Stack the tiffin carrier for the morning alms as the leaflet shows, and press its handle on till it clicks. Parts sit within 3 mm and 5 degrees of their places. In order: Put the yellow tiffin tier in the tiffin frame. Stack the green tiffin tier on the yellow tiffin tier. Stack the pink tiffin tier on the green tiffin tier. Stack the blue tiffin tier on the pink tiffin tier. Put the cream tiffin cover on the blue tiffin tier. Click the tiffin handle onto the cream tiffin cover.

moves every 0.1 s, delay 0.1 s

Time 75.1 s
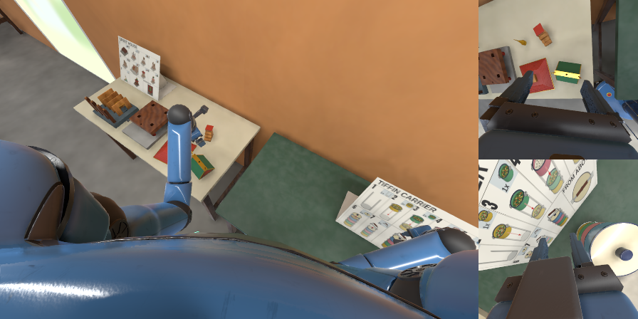C561 R659686263533594509520503402045e565648235 L453668376501594535556529422094e450645282

B493481499
B490475499
B488471499
B487467499
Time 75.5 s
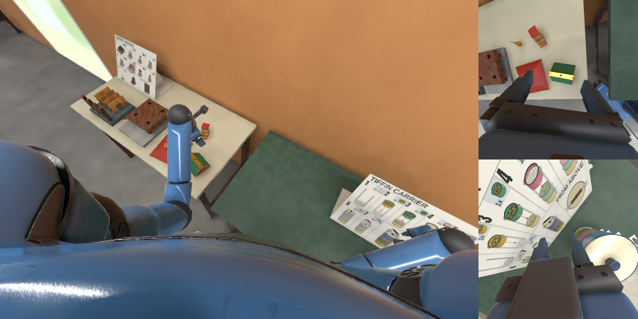C561 R658686263533594509520503402045e566648234 L453668376501594535556529422094e451645281

B487463499
R501500500500499500500 B485460499
B484457499
B483455499
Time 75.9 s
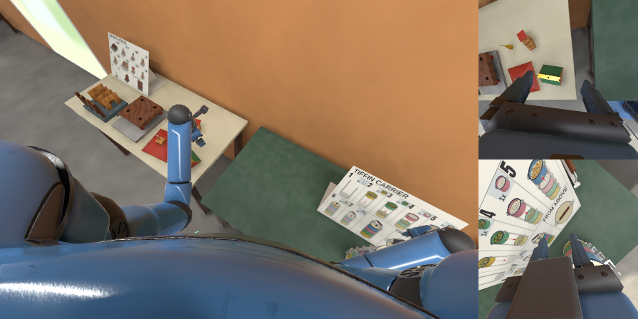C561 R659686263533594510520503402045e567648234 L453668376501594535556529422094e452645281

B483454499
R500500499 B482454498
B482454498
B482455499
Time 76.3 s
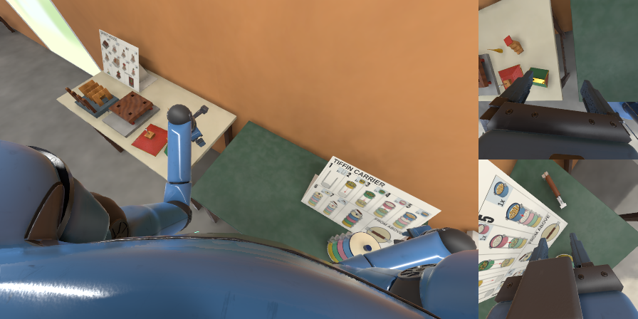C561 R658686263533594510520503402045e566649235 L453668376501593536556529422094e451645281

B483456499
B485458499
B486461499
B486465499
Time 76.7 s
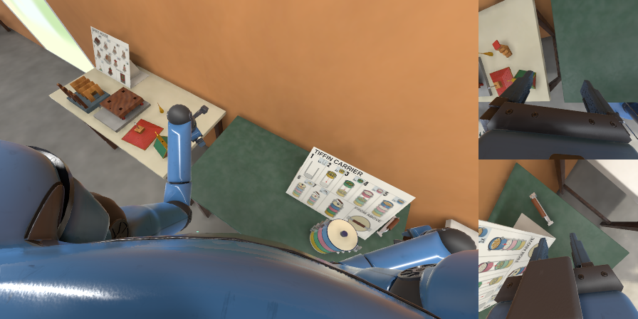C561 R658686263533594510520503402045e566649235 L453667377501593536556529422094e451646282

B488469499
B490473499
B492478499
B493483499
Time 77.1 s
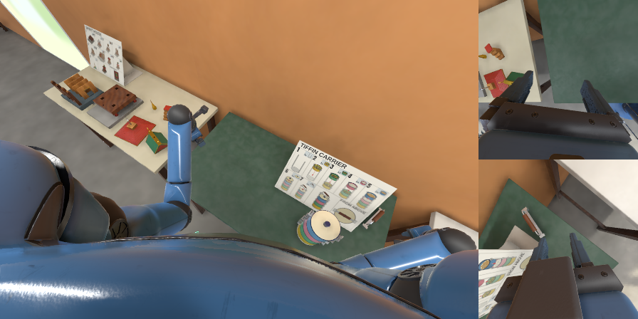C561 R658686263533594510520503402045e564649236 L453667377501593536556529422094e449646283

B496489500
B498494500
hold
hold
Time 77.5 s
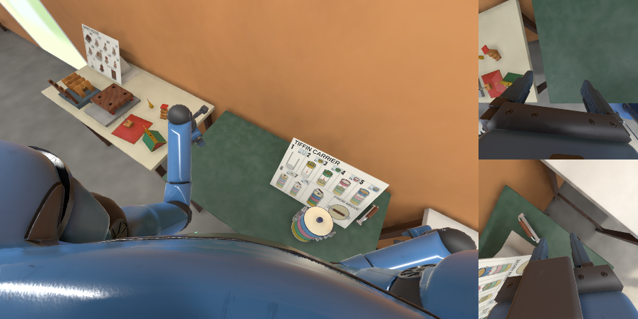C561 R658686263533594510520503402045e563649236 L453667377501593536556529422094e448646283

hold
hold
hold
R501502501500499500500
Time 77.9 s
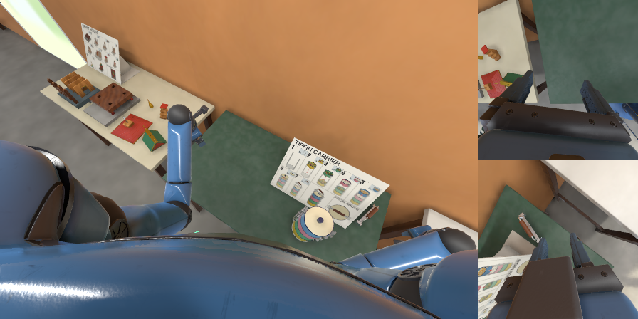C561 R658686263533594510520503402045e564649236 L453668376501593535556529422094e449645283

R499507508499495501500
R497514518499490502500
R499525530501485503500
R501534540503482506500
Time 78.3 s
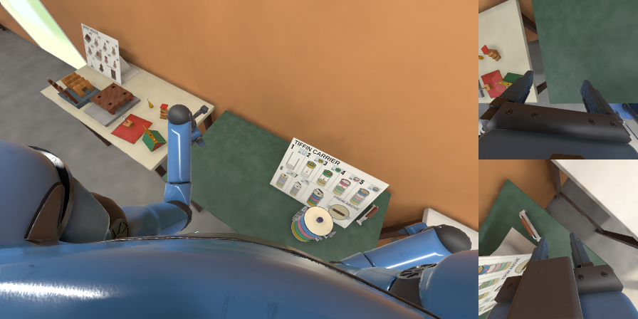C561 R658691269530595512531503405045e566648238 L453668376501593536556529422094e449645283

R503535548509483512500
R503533551513485517500
R502529542512489516500
R501525530510493511500
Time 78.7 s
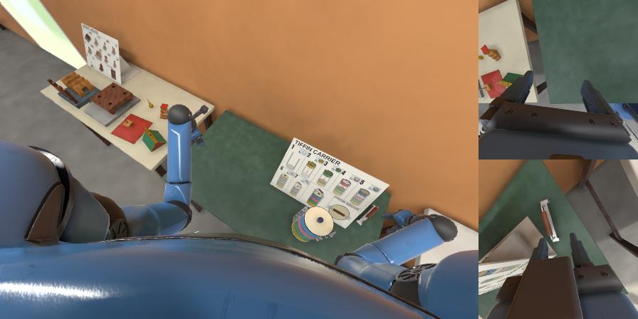C561 R659704287510595528549520415045e579645242 L453668376501593535556529422094e449645283

R499518518506497506500
R499512508
R499508503501500500500
R499506501
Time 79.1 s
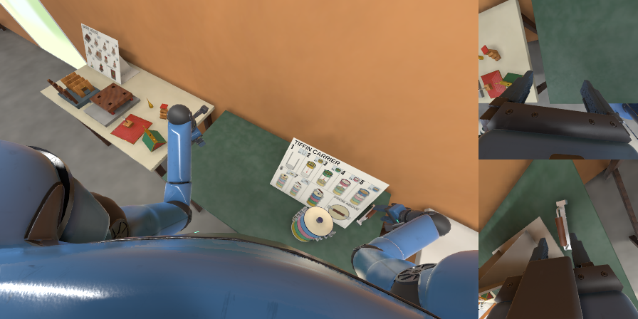C561 R659714296497593537552533421045e588641246 L453668376501593535556529422094e449645283

hold
hold
R501500500
hold
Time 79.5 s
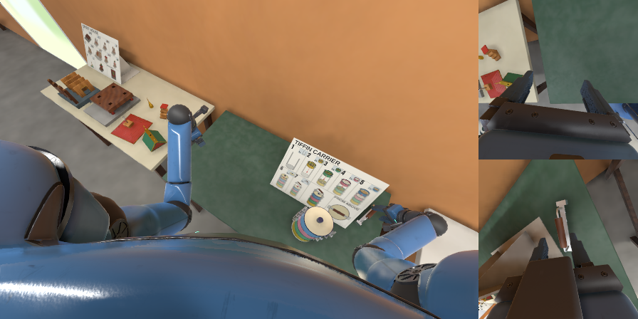C561 R659715296498593538552533421045e588641247 L453668376501593535556529422094e449645283

R500499500
hold
hold
hold
R500509502500499500500
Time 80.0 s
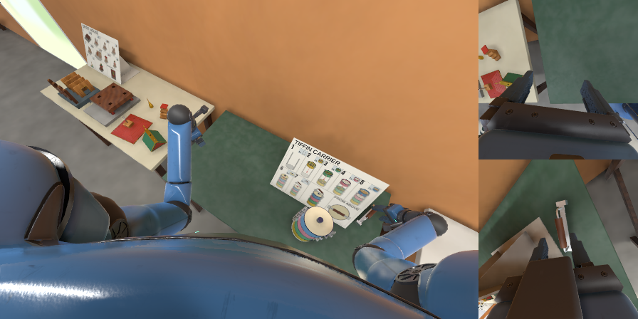C561 R659715297498593538552533421045e588641247 L453668376501593535556529422094e449645283

R500518505500498500500
R500523507
R500524506
R500518504
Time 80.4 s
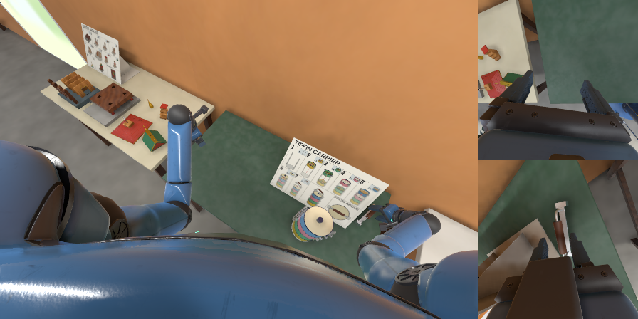C561 R659722299497593538553533422045e592639249 L453668376501593536556529422094e449645283

R500511502
R499507501
R500504501
hold
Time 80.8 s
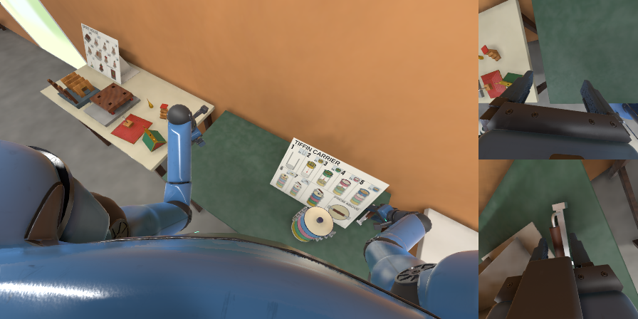C561 R659728300497593538553533422045e596636251 L453668376501593536556529422094e449645283

hold
R500500500500499500460
R500500500500499500460
R500500500500500500460
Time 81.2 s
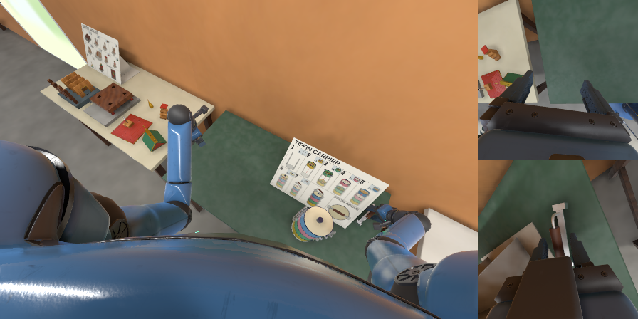C561 R659729300497593538554533423045e596636251 L453668376501593535556529422094e449645283

hold
R499500500500500500467
hold
R500500500
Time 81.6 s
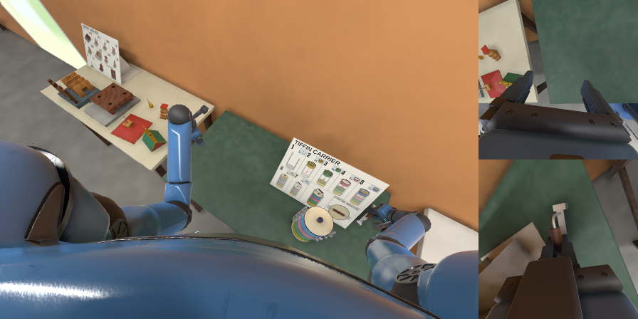C561 R659729300497593537554533422017e596636251 L453668376501593536556529422094e449645283

hold
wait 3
R500489499
R501476497500502500500
R503464489500506500500
